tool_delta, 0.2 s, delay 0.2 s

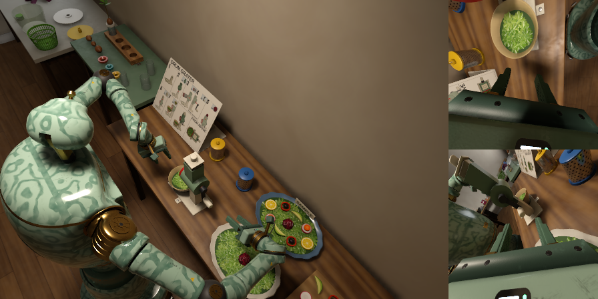R 96 1112 497, -60 33 73, 73 59 34, 50. L -213 1128 781, 33 94 7, -91 34 -23, 50. Base. Camera 1275, 4 80 60, 100 -5 0

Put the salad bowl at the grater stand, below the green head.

done
